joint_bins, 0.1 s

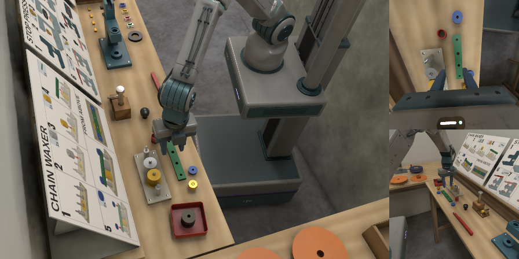R joints -28 39 28 91 -21 55 -38, 438 409 82, 0 1 -100, -98 -19 0, 41. Torso joints 448. Camera 552 1019 996, -16 -58 -79, -99 13 10

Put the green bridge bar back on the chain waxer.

127 129 126 134 126 121 131 95 128
